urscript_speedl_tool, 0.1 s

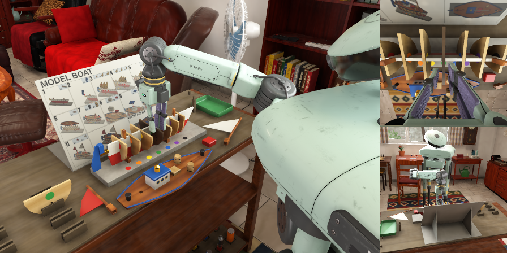R -99 519 880, 0 100 0, 70 0 71, 21. Base. Camera 653, 1 51 86, 100 -2 0

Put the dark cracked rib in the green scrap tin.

speedl(in_tool([0.000, 0.000, 0.054, 0.00, 0.00, 0.00]), a=5)
rq_move(211)
set_base([0.000, 0.000, 0.00])
